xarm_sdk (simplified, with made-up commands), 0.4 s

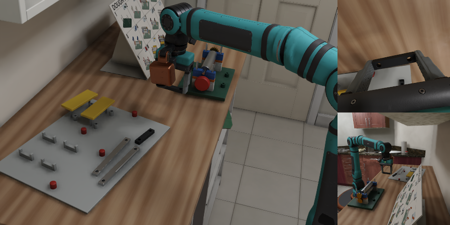R 640 -158 107, 0 0 -100, -100 -8 0, 77. Camera 91 934 807, 38 -74 -55, -87 -49 6
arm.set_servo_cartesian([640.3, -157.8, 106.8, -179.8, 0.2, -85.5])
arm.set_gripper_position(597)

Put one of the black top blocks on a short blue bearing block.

arm.set_servo_cartesian([623.7, -268.8, 142.4, -179.9, -0.1, -79.5])
arm.set_gripper_position(520)
